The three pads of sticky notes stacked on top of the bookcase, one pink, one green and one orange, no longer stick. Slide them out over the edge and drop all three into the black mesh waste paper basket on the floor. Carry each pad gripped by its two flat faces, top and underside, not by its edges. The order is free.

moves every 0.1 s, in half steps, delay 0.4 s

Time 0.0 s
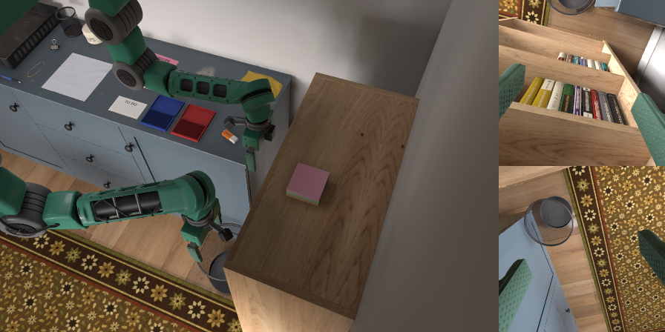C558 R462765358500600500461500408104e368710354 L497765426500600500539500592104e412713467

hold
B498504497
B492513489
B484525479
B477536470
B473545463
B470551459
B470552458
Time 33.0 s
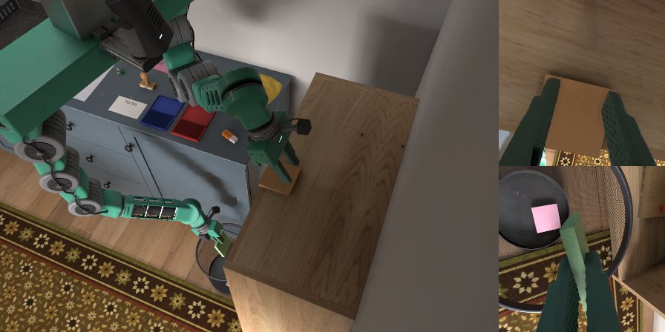C558 R453914419539592488588460474009e359795411 L517710373539591484461500408040e459712449

hold
hold
hold
R500500500500500500513
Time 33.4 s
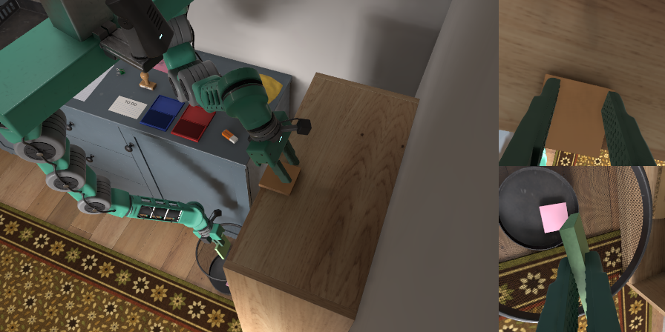C558 R453919419536593489589463474009e364794412 L517710373539591484461500408040e459712449

hold
hold
hold
hold
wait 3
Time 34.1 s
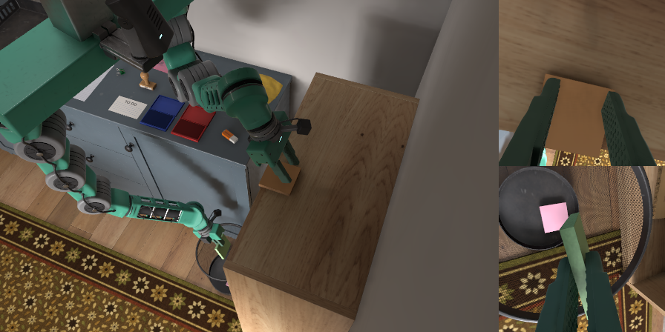C558 R453919419536593489589463474012e364794412 L517710373539591484461500408040e459712449

hold
hold
R501488498500500497500 L508504496
R502472497499500494500 L517508491
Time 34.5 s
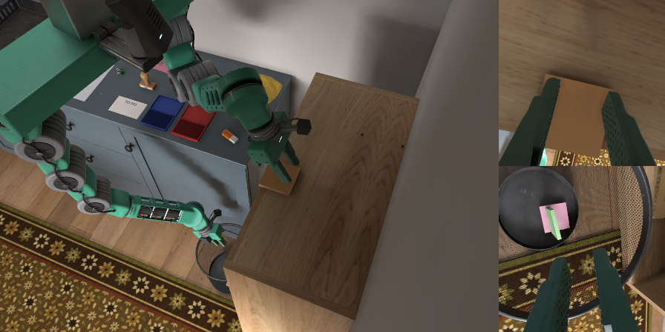C558 R453919419536593489589463474022e364794412 L517710373539591484461500408040e459712449

R504446495499500492500 L527514488
R505424497496500489512 L530516488498498499500
R508404496494500485500 L526520490
R509390495494500482500 L516520492
R509384492495500481500 L508520496
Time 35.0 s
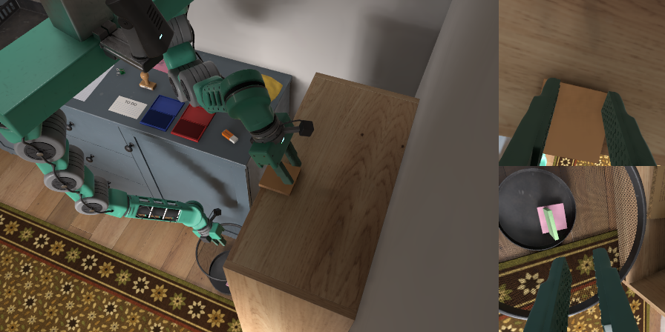C558 R453916419538592489588461474022e361795411 L519711372539591484461500408040e460712448

R510380490495500481500 L501522498
R512382492495500481500 L493516502
R512380494493500479500 L485510506
R511382493494500482500 L477502510
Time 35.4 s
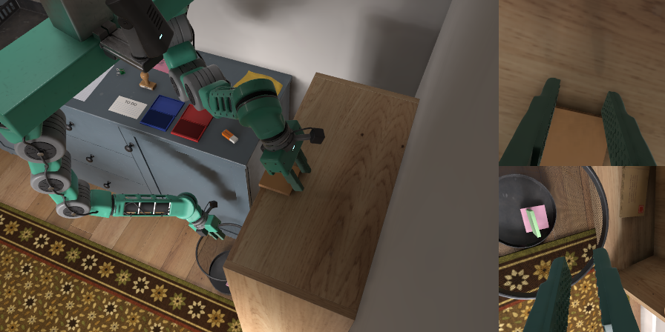C558 R455897418546587486584451475024e346793407 L524715370539591484462500408040e463715446

R511380493494500482500 L473502512
R511380493493500479500 L473500512
R511382493493500479500 L478500508
R511380493495500481500 L488500506
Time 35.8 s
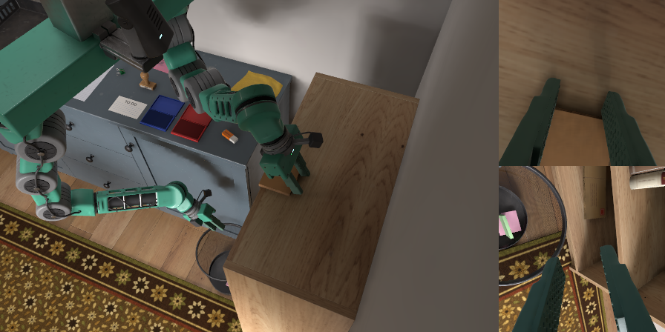C558 R457872416558579483576439477034e334789404 L523718371540590484462500408040e462718447

R511378493495500481500
R511380493494500482500
R511380493492500481500
R510382490493500479500 L500500500
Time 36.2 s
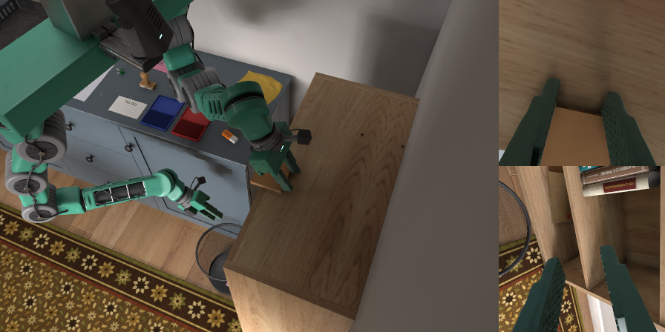C558 R458847415569570480567429480034e326785400 L517718373540590483462500408040e459720449

R513380487495500481500
R515382484495500481500
R521380481493500479500
R520384478493502479500
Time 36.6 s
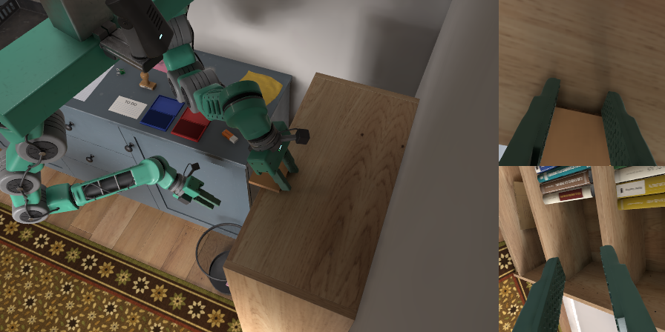C558 R460821414577559477557419484034e322782398 L517718373539590484462500408040e458720449

R523384477495502481500
R527384473495500481500
R529382470493500479500
R530386465493500479500
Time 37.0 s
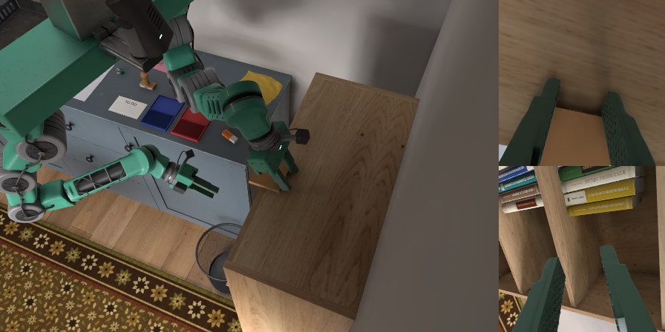C558 R464796410585547476545412487034e320780399 L517718373539590484462500408040e458720449

R531388464493500479500
R533388462493500479500
R534390461493500479500
R534390461493500479500
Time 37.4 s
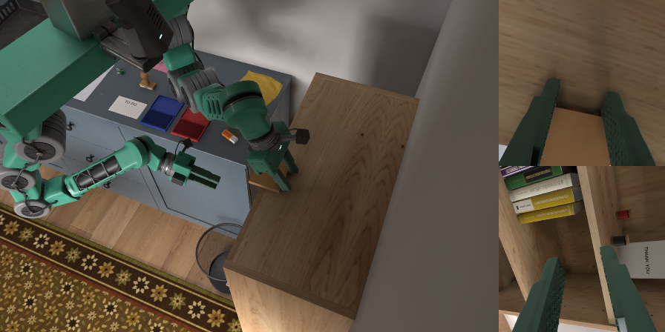C558 R469771405591533474532406491034e324782403 L517718373539590484462500408040e458720449

R534390461495500481500
R537392460496500479500
R540400460495500481500
R546420462496500486500
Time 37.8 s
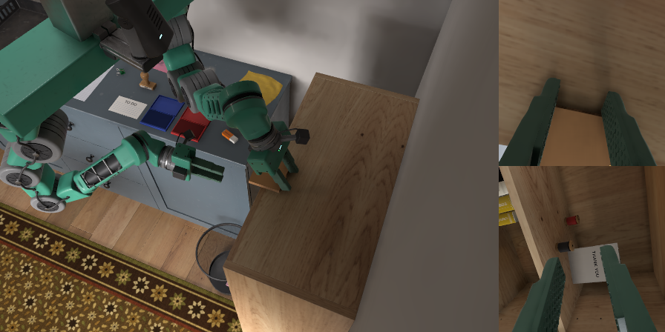C558 R476747397594518473518402495034e335785409 L517718373539590484462500408040e458720449

R549444467498502493500
R543468478
R530484488
R512496494
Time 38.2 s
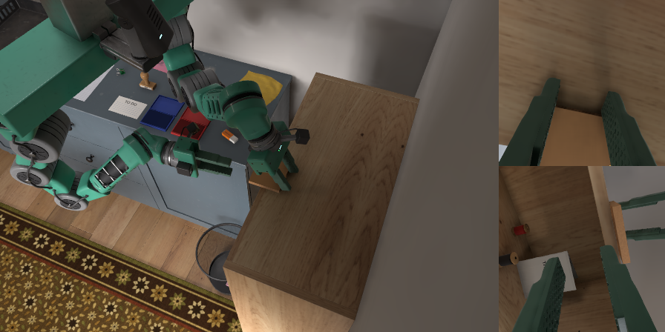C558 R484725388596503472503400499034e354787411 L517718373539590484462500408040e458720449

R502500497
hold
hold
hold
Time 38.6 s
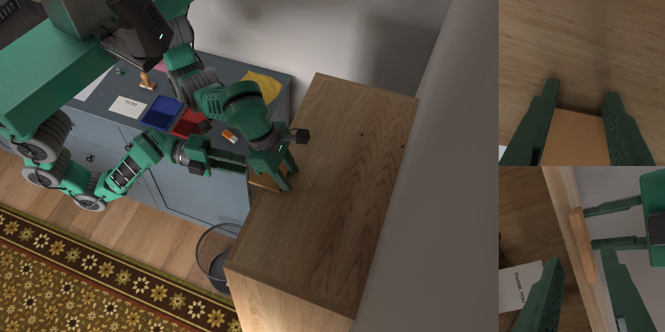C558 R493716383596500472500400500034e368786410 L517718373540590484462500408040e458720449

hold
R506500499 L500494500
R515500497 L501488498
R526498493 L504482498
R533498488 L504478498
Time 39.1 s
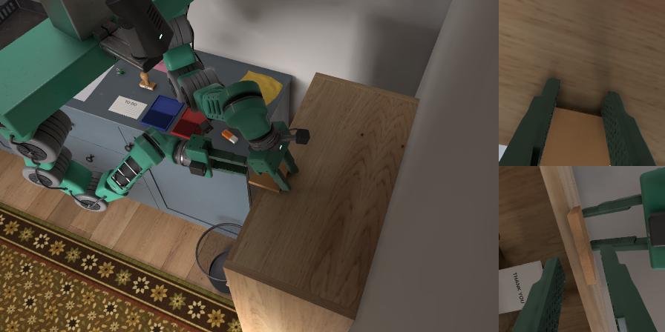C558 R493716383596500472500400500034e369786409 L517718373539590484462500408040e458720449

R536498487 L504478498
R534500489498498499466 L503484500
R527500491
R519500492500500500500 L500498500
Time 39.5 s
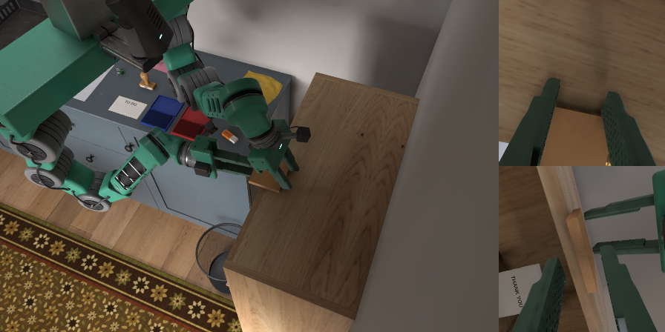C558 R497716382596500472500400500034e371785409 L517715373539590484462500408040e459718449

hold
hold
hold
hold
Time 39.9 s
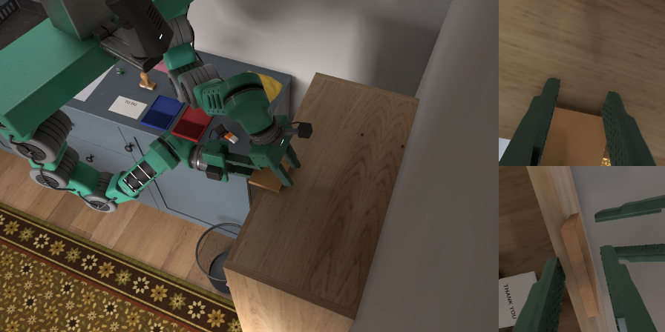C558 R503716380596499472500400500034e377784408 L518713373539590484462500408040e459715448

hold
R493496502 L500490500
R484492508 L500480500
R462492516 L500470500
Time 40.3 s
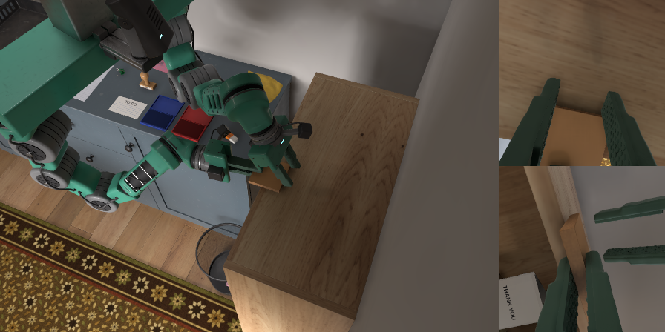C558 R504716379596500472500400500010e378784408 L518713373539590484462500408040e459715448

R442496525 L500466500500500500540
R420498533 L499464502500500500540
R408506542 L500466500500500500540
R413530545501500506500 L500470500500500500540
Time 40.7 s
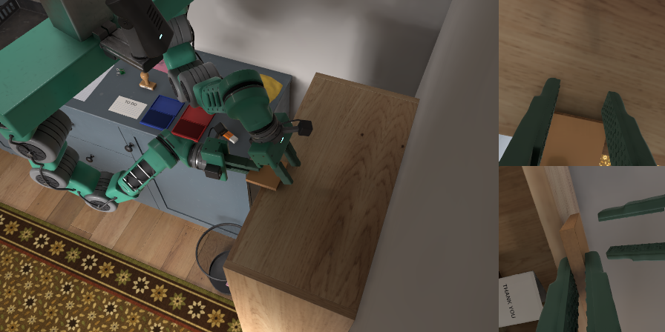C558 R502715380596500472500400500009e377784408 L518710373539590484462500408040e459713448

R425558545503500512500 L500476500500500500540
R446588542505500517500e392494498 L500486500500500500540
R464606535506500518500e395482491 L500494500500500500540
R475614534506500518500 L500500500498500499533
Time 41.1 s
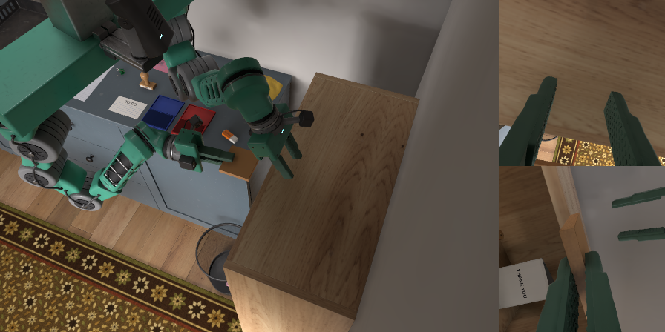C558 R484716388596500472500400500009e363786410 L518703373539591484462500407049e460707448

R477614535505500519500
R477612535505500519500
R475614534505500519500
R477614533505500519500
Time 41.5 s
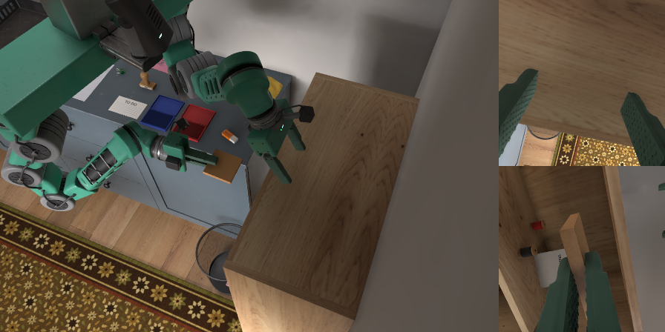C558 R474735396595512472512401496009e341785410 L518700373539591484462500407084e460703447

R479614529505500519500 L500500500
R480614528507500521500
R480616525507500521500
R481616523505500519500
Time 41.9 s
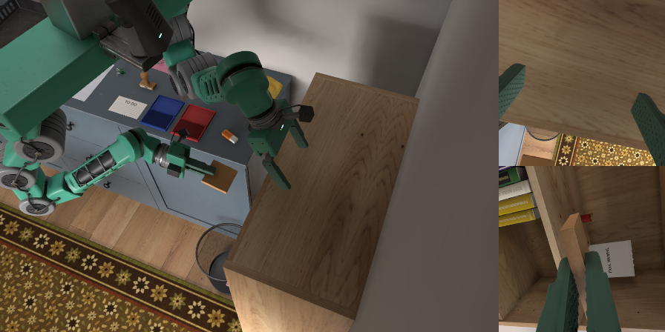C558 R469759403593526473525403493009e327782405 L518700373540590483462500407104e460704447

R483618522505500519500
R485616519506500518500
R488616516506500518500
R489616514505498519500
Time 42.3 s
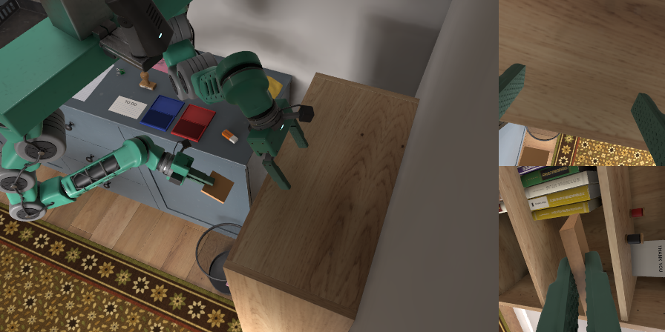C558 R464783409588540474539409489009e321780399 L518700373540590483462500407104e460704447

R488620511505498519500
R491618508506500518500
R492616507506500518500
R492616507505500519500
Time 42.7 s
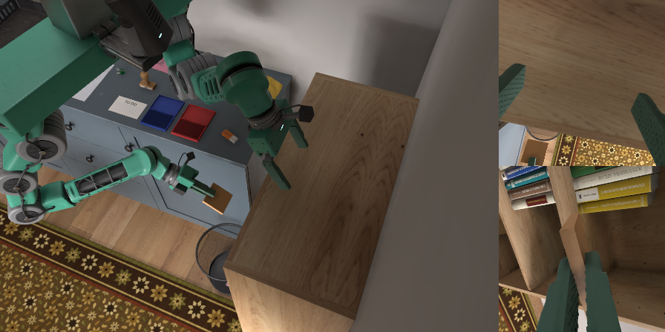C558 R461808413581553475551415485009e320780397 L518700373540590483462500407104e460704447

R492616507506500518500
R491618505506500518500
R491618505505500519500
R489616507505500519500
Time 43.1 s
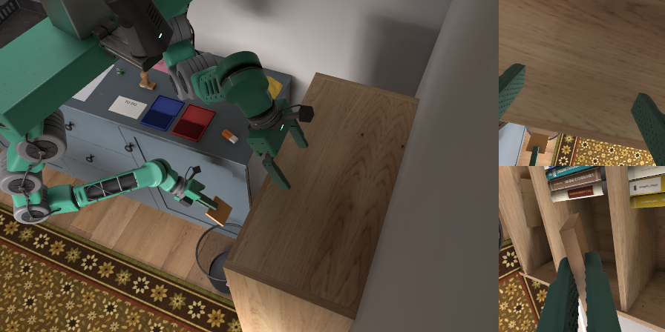C558 R459833415574564478562423482009e323782398 L518700373540590483462500407104e460704447

R491614508506500518500
R489616507508500519500
R492616507506498518500
R492616507505498519500
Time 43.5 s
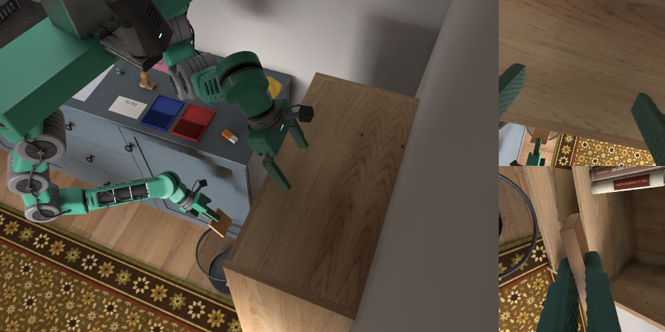C558 R458858416564574480571433479009e329786401 L518700373540590483462500407104e460704447

R489616507505500519500
R489614507506500518500
R491612505506500518500
R492598504505500517500
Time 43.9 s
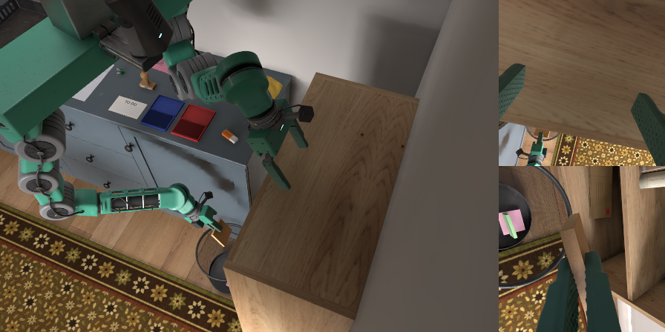C558 R456883417554583484580444477009e338790405 L518700373540590483462500407104e460704447

R493582505504500514500
R493560505504500511500
R496536502502500507500
R497516500
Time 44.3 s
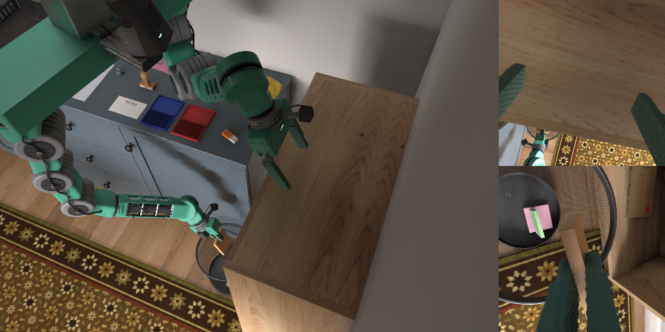C558 R454908418542590487586456475009e352793409 L518700373540590483462500407104e460704447

hold
hold
R500500500
R500500500500500500513
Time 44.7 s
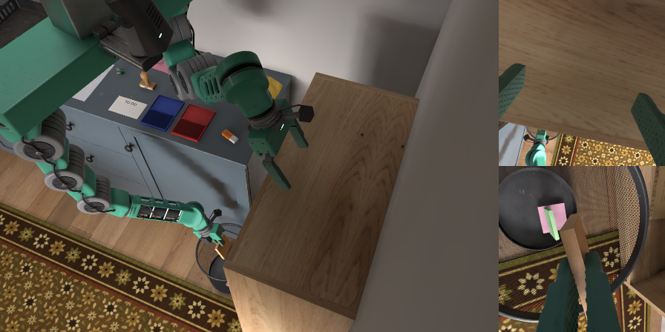C558 R453919419536593489589462474009e364794412 L518700373540590483462500407104e460704447

hold
R500500500
hold
hold
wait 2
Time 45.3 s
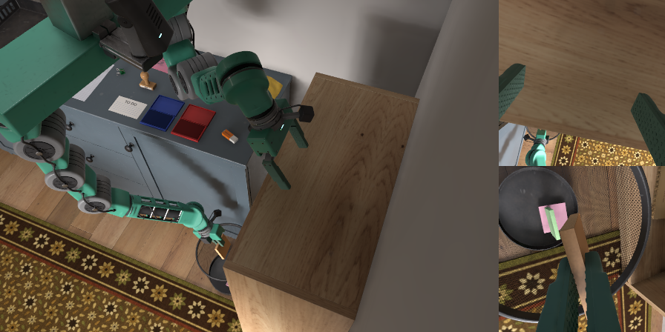C558 R453919419536593489589462474009e365794412 L518700373540590483462500407104e460704447

hold
hold
hold
R500492500498500499540e480512497
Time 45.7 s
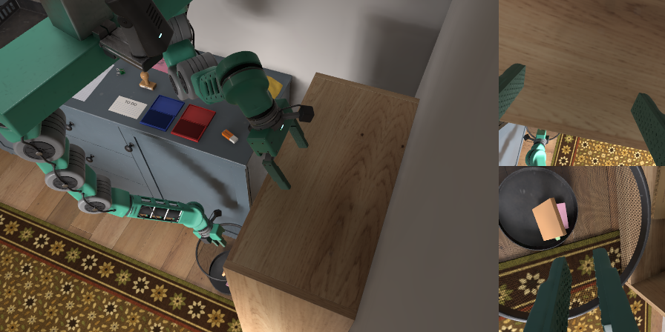C558 R453919419536593489589462474022e365794412 L518700373540590483462500407104e460704447

R501480498500500497540
R501462498499500494540
R505442497497500490540
R507426495496500489540
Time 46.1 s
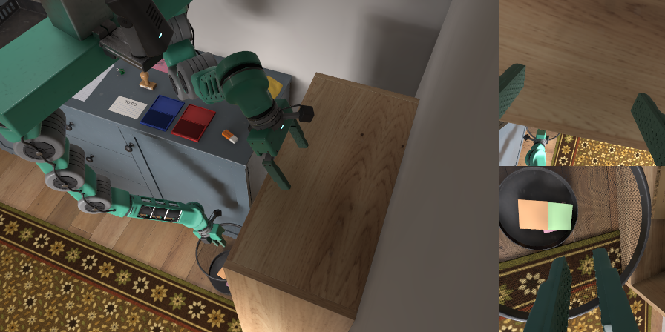C558 R453919419536593489589462474022e365794412 L518700373540590483462500407104e460704447

R507412495496500486540
R508404493494500485540
R508406493496500486540
R511416496497500488540
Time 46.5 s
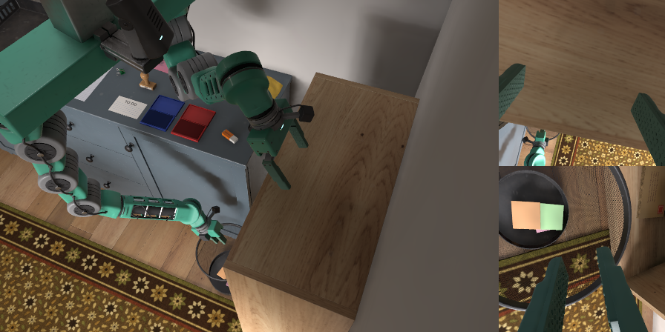C558 R454909419541590488587457475032e356795410 L518700373539590483462500407104e460704447

R508434496496500489540
R504454498496500492532
R503472500499500494500
R503486500
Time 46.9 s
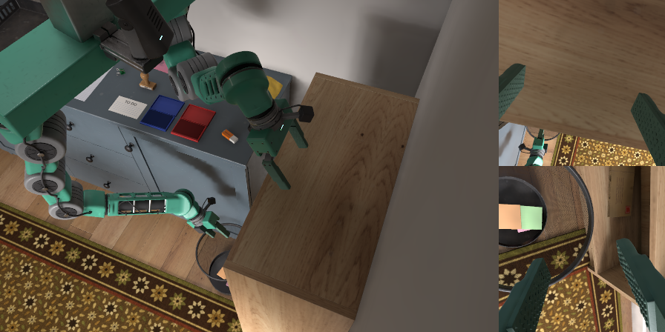C558 R455889417550586485582448476068e343793407 L518700373539590483462500407104e460704447

hold
R500500500
hold
hold
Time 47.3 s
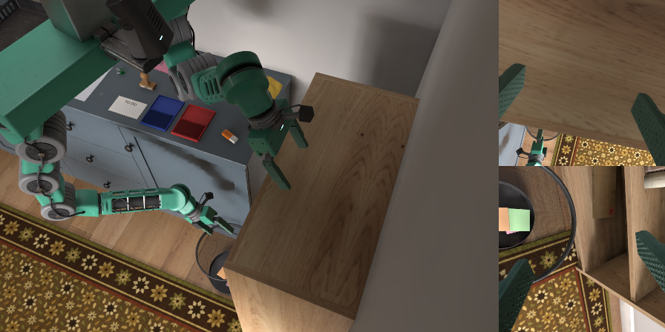C558 R456881417554583484579444477103e338791405 L518700373540590483462500407104e460704447

hold
hold
hold
hold
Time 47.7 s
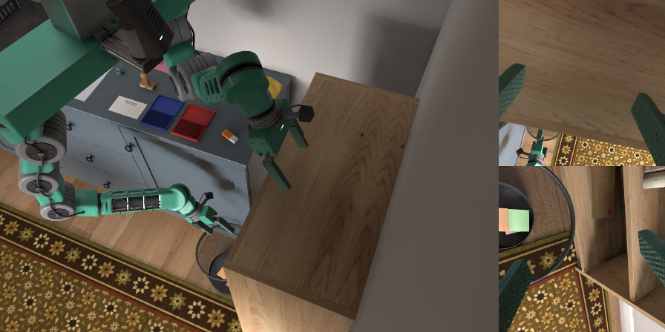C558 R456881417554583484579444477104e338791405 L518700373540590483462500407104e460704447

hold
hold
hold
hold
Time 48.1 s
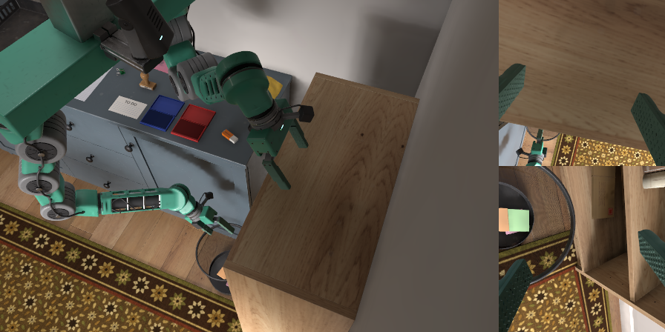C558 R456881417554583484579444477104e338791405 L518700373540590483462500407104e460704447

done
